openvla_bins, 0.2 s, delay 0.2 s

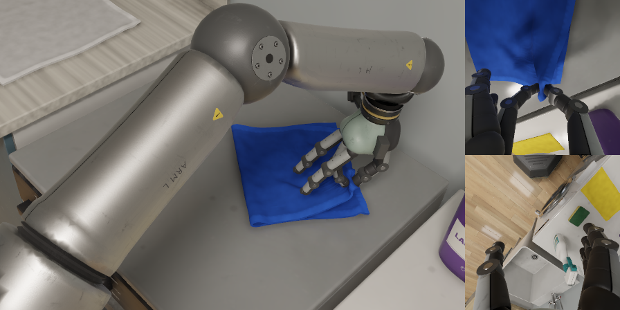R 272 328 360, -5 71 70, 1 -70 71, 126, tips 0 -75 145, 23 74 147, 0 74 147, -23 74 147. L 200 40 1012, -14 71 70, 98 1 19, 1, tips 0 10 146, 23 -87 141, 0 -9 148, -23 -84 142. Camera 1656, 5 -71 -70

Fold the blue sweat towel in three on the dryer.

128 128 128 128 128 128 255 128 128 128 128 128 128 128 128 128 128 128 128 125 126 125 128 128 128 0 128 128 128 128 130 129 128 128 128 128 128 128
